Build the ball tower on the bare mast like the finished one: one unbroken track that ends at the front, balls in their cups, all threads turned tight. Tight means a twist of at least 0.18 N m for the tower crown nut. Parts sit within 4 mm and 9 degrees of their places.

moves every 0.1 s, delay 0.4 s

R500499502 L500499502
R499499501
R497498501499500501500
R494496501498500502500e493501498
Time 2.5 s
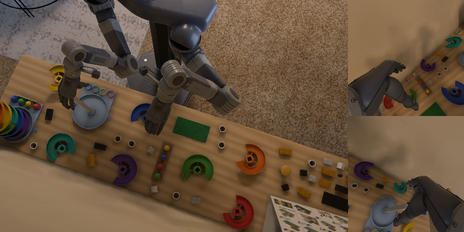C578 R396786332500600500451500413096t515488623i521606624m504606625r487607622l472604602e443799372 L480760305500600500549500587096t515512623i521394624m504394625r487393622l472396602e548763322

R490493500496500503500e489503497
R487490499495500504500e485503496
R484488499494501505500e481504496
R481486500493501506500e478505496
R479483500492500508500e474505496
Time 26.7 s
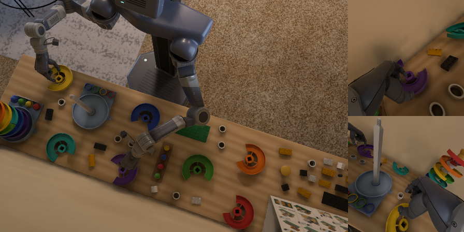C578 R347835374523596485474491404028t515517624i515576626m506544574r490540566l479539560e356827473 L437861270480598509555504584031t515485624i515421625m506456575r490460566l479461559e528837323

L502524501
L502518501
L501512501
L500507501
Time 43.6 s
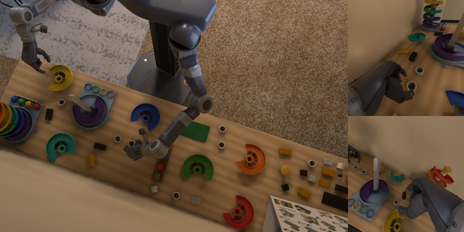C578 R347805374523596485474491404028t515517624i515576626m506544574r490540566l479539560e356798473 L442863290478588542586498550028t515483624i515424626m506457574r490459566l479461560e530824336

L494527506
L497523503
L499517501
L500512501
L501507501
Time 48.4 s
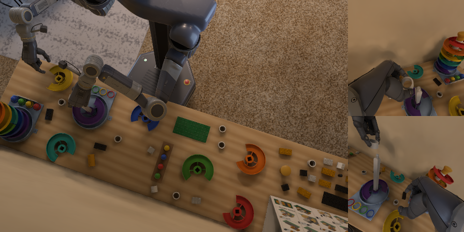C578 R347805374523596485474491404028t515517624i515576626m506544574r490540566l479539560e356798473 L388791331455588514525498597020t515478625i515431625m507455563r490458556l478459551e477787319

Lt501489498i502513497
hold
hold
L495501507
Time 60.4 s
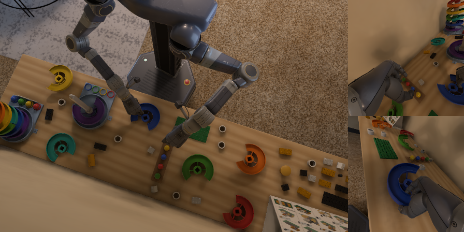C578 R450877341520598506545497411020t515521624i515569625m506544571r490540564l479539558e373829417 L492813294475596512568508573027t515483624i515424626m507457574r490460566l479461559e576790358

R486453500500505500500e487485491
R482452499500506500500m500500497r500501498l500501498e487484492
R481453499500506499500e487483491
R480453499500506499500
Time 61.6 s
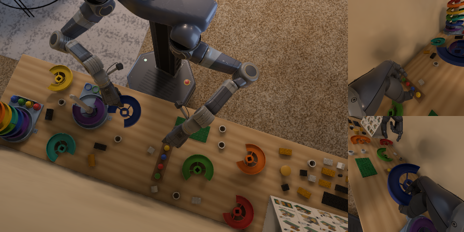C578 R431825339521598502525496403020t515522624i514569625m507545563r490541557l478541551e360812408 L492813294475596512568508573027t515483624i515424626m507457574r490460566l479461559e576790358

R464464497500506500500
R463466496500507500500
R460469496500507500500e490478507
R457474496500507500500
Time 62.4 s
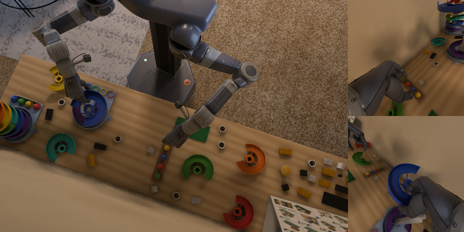C578 R401792335521598498505497400020t515522624i514569625m507545563r490542556l478542551e349791410 L492813294475596512568508573027t515483624i515424626m507457574r490460566l479461559e576790358

R481507499500503500500
R490505500
R494502500
R497501500t501521495r500501499
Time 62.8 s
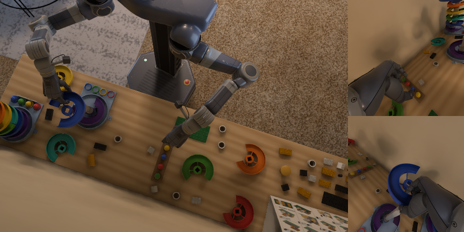C578 R381789332521598496493497400020t515522624i514569625m507545563r490542556l478542551e347790415 L491813294475596512568508573027t515483624i515424626m507457574r490460566l479461559e576790358

R498500501499501500500e499498503
hold
R499499502
hold
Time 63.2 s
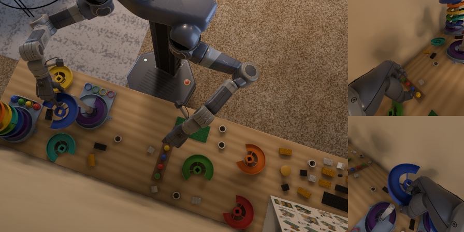C578 R375791331521598495490497400020t515522624i514569625m507545563r490542556l478542551e347792417 L491813294475596512568508573027t515483624i515424626m507457574r490460566l479461559e576790358

L500499501
hold
hold
R506501518500500499500
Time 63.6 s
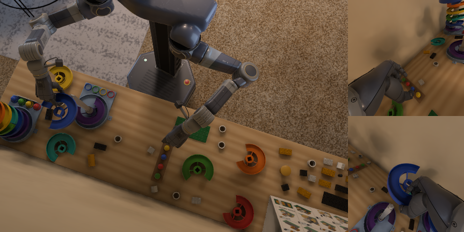C578 R375791331521598494490497401020t515522624i514569625m507545563r490543556l478542551e346791418 L491813294475596512568508573027t515483624i515424626m507457574r490460566l479461559e576790358

R513502535500500497500
R513501538500500496500
R512501533501499497500
R509501525501500497500e500506515
R506501517
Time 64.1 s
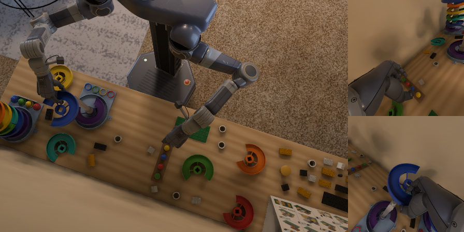C578 R376792336522597495490497401020t515522624i514569625m507545563r490543556l478542551e346792420 L491813294475596512568508573027t515483624i515424626m507457574r490460566l479461559e576790358

R504501512
R503500509500499499500
R502502505
R501506502
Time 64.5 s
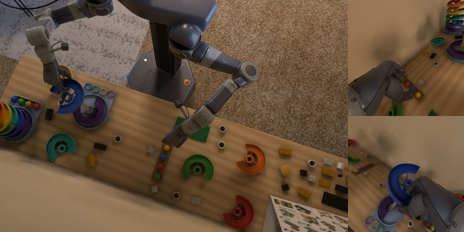C578 R381792348526596495489498401020t515522624i514569625m507545563r490543556l478542551e347798428 L491813294475596512568508573027t515483624i515424626m507457574r490460566l479461559e576790358

R500509501
R500510501
R500510501
R500510501
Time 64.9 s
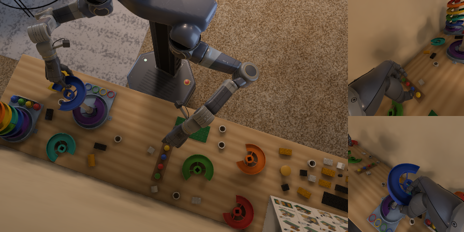C578 R382793352527596495490498401020t515522624i514569625m507545563r490543556l478542551e347799431 L491813294475596512568508573027t515483624i515424626m507457574r490460566l479461559e576790358

R500509501
R501508501
R500508501
R500509501
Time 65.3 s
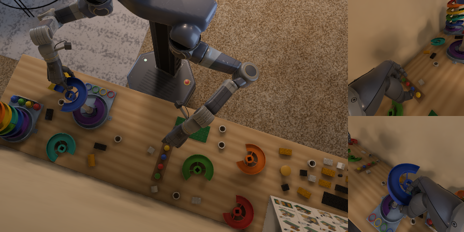C578 R382798352527596495490498401020t515522624i514569625m507545563r490543556l478542551e349803432 L491813294475596512568508573027t515483624i515424626m507457574r490460566l479461559e576790358

hold
R500501501
hold
hold
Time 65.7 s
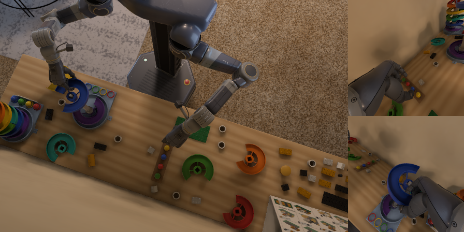C578 R382802352527596495490498401020t515522624i514569625m507545563r490543556l478542551e350806433 L491813294475596512568508573027t515483624i515424626m507457574r490460566l479461559e576790358

R500514501
R499529502500501499500e513521514
R500538502e518526517
R500542501e522529517
R500544501e525529516
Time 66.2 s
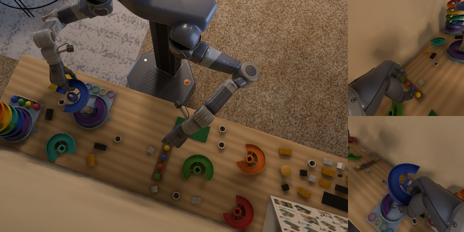C578 R382803352527596495490498401020t515522624i514569625m507545563r490543556l478542551e351808434 L491813294475596512568508573027t515483624i515424626m507457574r490460566l479461559e576790358

R500544501e526527516
R500543501e528525515
R500543501e529522514
R500544501e529520513
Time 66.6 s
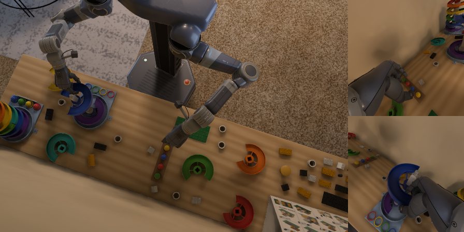C578 R382819352528596495489498401020t514522624i514569625m507545563r490543556l478542551e359819441 L491813294475596512568508573027t515483624i515424626m507457574r490460566l479461559e576790358

R500543501
R500538501
R500532501
R500524501
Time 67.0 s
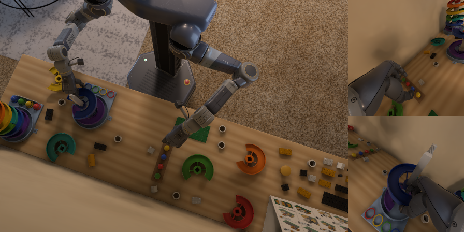C578 R382839352528596495489498401020t514522624i514569625m507545563r490543556l478542551e371830447 L491813294475596512568508573027t515483624i515424626m507457574r490460566l479461559e576790358

R500516501
R500508501
hold
hold
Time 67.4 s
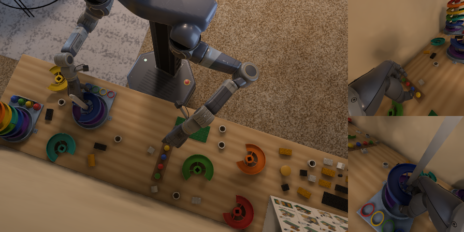C578 R382857352528596495489498401020t514522624i514569625m507545563r490543556l478542551e383837451 L491813294475596512568508573027t515483624i515424626m507457574r490460566l479461559e576790358

R500500501t501516496i503485496
R500500502t500505499i501495499
Rt500499500i500501500
Rt500498500i499502500
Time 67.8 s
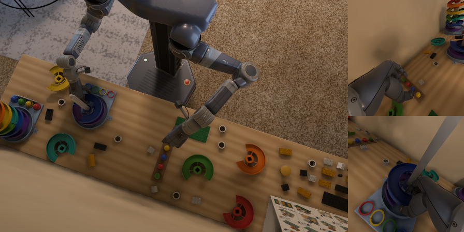C578 R382861352528596495489498401020t514522624i514569625m507545563r490543556l478542551e386838451 L491813294475596512568508573027t515483624i515424626m507457574r490460566l479461559e576790358

Rt500497500i499503500
Rt500496500i500504500
Ri500505500m500499505r500500503l500499502
Rt501499500i501504500m500499506r500499504l501498505
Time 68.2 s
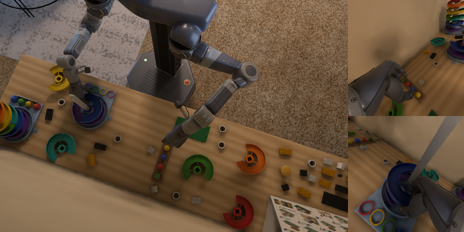C578 R382861352528596495489498401023t514520624i515571625m507545563r490543556l478542551e386838452 L491813294475596512568508573027t515483624i515424626m507457574r490460566l479461559e576790358

Rm500500506r500498507l500499504
Rm500500506r500499504
Rm500500506r500501504l500500502
Rr500500502
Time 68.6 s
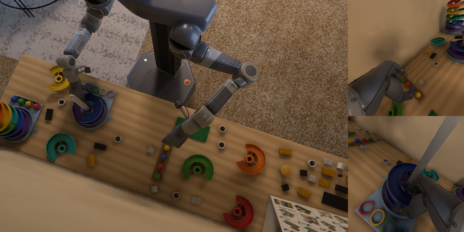C578 R382861352528596495489498401028t514516624i514575625m507544565r490542557l478541552e386838452 L491813294475596512568508573027t515483624i515424626m507457574r490460566l479461559e576790358

Rr500500502
Rl500500502
Rr500500502
R500498501
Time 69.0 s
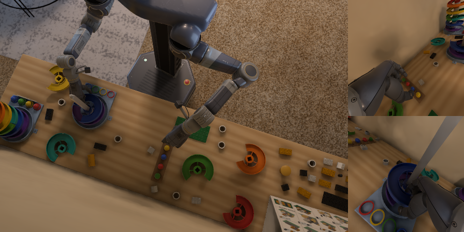C578 R382861352528596495489498401028t515517624i515576625m507544573r490542563l478540556e386838452 L491813294475596512568508573027t515483624i515424626m507457574r490460566l479461559e576790358

R500490502r500499501l501500501
R501480505
R502472515l501499501e491494507
R505467524500501500500
R520470521500505498500
R535476512500510497500
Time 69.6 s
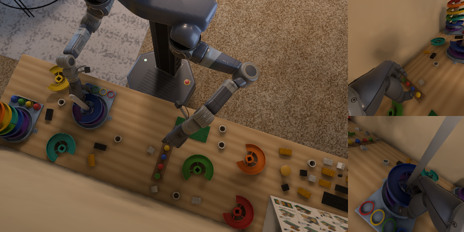C578 R382859352528596495489498401028t515517624i515577625m507544574r490541566l478540559e385838452 L491813294475596512568508573027t515483624i515424626m507457574r490460566l479461559e576790358

R543486497500514497500
R544494483500516496500
R540501472500517496500
R535506466500517496500e507506470
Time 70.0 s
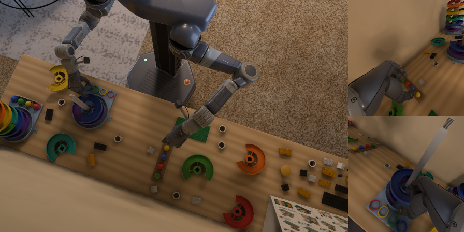C578 R387846359529596494486498401028t515517624i515577625m507544574r490540566l479539560e386837455 L491813294475596512568508573027t515483624i515424626m507457574r490460566l479461559e576790358

R529510464499516496500e493500470
R525511464498515497500e486497467
R522513461498515497500e486495462
R520515457498516497500e489492458
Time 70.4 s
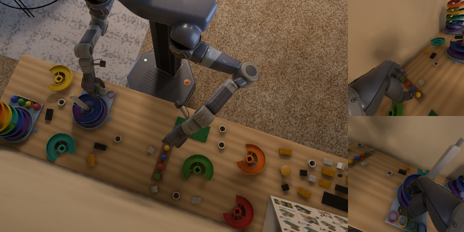C578 R405843353531594487463499407028t515517624i515577625m507544574r490540566l479539560e395843446 L492813294475596512568508573027t515483624i515424626m507457574r490460566l479461559e576790358

R515517455497517497500e493490457
R509519455497517497500e497490459
R502521457497516496500e500490463
R497522460497515497500e502489468
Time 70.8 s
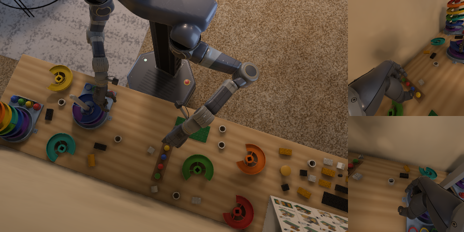C578 R417848335532592478442501419028t515517624i515577625m507544574r490540566l479539560e391842431 L491813294475596512568508573027t515483624i515424626m507457574r490460566l479461559e576790358

R494518468498512498500
R494512478498509498500
R495507488498506499500
R498503495
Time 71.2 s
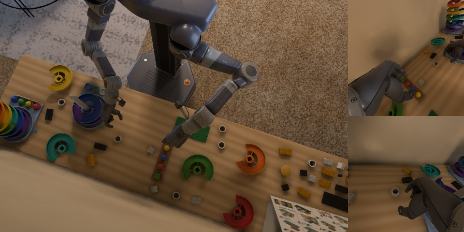C578 R422857315529590468423502436028t515517624i515577625m507544574r490540566l479539560e389837413 L492813294475596512568508573027t515483624i515424626m507457574r490460566l479461559e576790358

R498500499
hold
R499500501
hold
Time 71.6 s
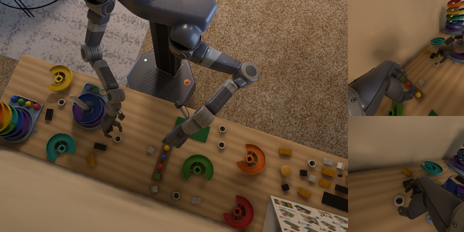C578 R420863304527588461415502447028t515517624i515577625m507544574r490540566l479539560e390834405 L492813294475596512568508573027t515483624i515424626m507457574r490460566l479461559e576790358

hold
R501512495t500497500i500502500
R503524490i500503500
R503526491
R501522495
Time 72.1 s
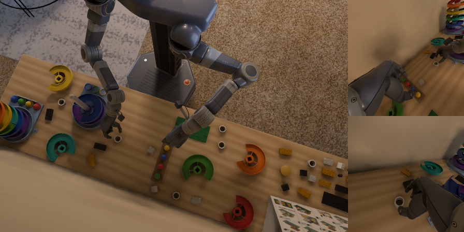C578 R419863303526588461415502447028t515517624i515577625m507544574r490540566l479539560e390834405 L492813294475596512568508573027t515483624i515424626m507457574r490460566l479461559e576790358

R500518499
R500513501
R499506502
hold
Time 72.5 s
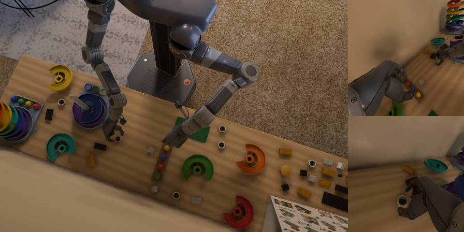C578 R420872299526588461415502447032t515514624i515579625m507544574r490540566l479539560e392834403 L492813294475596512568508573027t515483624i515424626m507457574r490460566l479461559e576790358

hold
R500500501
Rt500505500i500496500
Rt500506500i500495500
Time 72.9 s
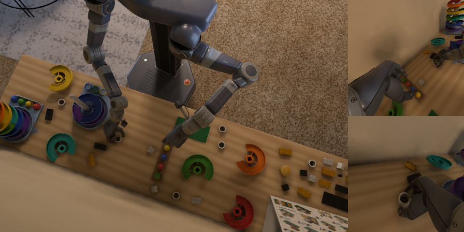C578 R420878299526588461415502447033t515514624i515580625m507544574r490540566l479539560e393835403 L492813294475596512568508573027t515483624i515424626m507457574r490460566l479461559e576790358

Ri500495500
Rt500504500i500495500
Rt500504500i500495500
Ri500495500
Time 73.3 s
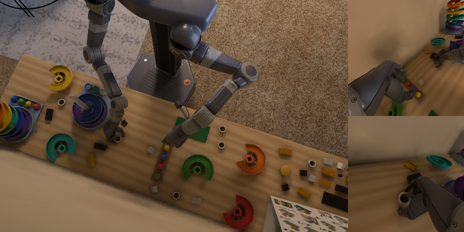C578 R421878299526588461415502447030t515516624i515578625m507544574r490540566l479539560e394835404 L492813294475596512568508573027t515483624i515424626m507457574r490460566l479461559e576790358

Rt500504500i500495500
Rt500501500i500498500
Rt501506499i501494499m500500499r500500499l500500499
Rt501510498i501490498m500500497r500500497l500500497
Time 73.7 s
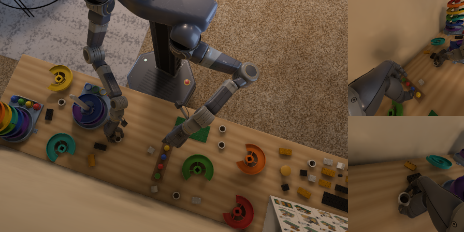C578 R420878299526588461415502447022t515521624i515572625m507544574r490540566l479539560e393835404 L492813294475596512568508573027t515483624i515424626m507457574r490460566l479461559e576790358

R499498501t501511497i501489497l501500497
R498492498t500512497i501487497m500500497r500500497e496495494
R496484494m500500497r500500497l501501497
R493474492t501512498m500500497
R491465493500499500500m500500497r500500497
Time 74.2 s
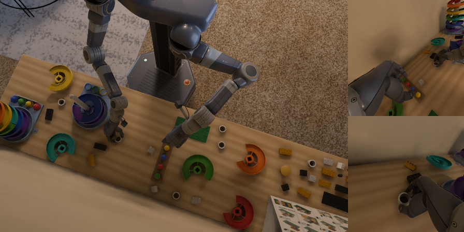C578 R420878299526588461415502447020t515522624i515571626m507544574r490540565l479539559e393835404 L492813294475596512568508573027t515483624i515424626m507457574r490460566l479461559e576790358

R489456496500497500500m500500497r500500497l500500498
R487451501500495500500e484489494
R486449506500494500500m500500497r500501497l500500498e482489496
R487450510500493500500e483489497
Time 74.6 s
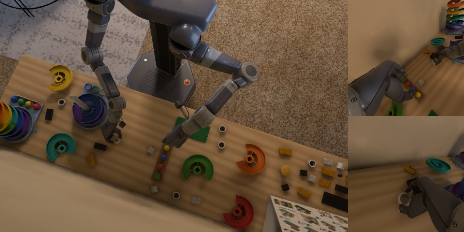C578 R419871296526588461415502448019t515523624i515570625m507544569r490540561l479540555e392832401 L492813294475596512568508573027t515483624i515424626m507457574r490460566l479461559e576790358

R487450512500493500500e483488497
R486451513500493500500m500501498r499501499l500501499e483486496
R485452514500493500500e483485497
R484453515500493500500e483484497
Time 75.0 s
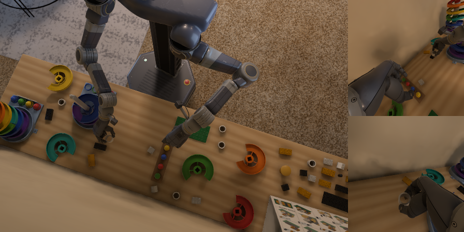C578 R414851296529588463419502442019t515523624i515570625m507544566r490540558l479540553e385828398 L492813294475596512568508573027t515483624i515424626m507457574r490460566l479461559e576790358

R482453517500493499500r500502499l500501499e482483497
R480454518500493499500
R478456520500493500500
R477457521500493500500
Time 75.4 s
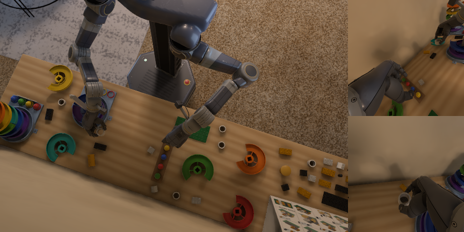C578 R408829302532588466425502434019t515523624i515570625m507545563r490541557l478541551e378822397 L492813294475596512568508573027t515483624i515424626m507457574r490460566l479461559e576790358

R476459523501493500500
R475461525501493500500e480479505
R472465527500492500500e480482510
R469471528500492500500e483487513
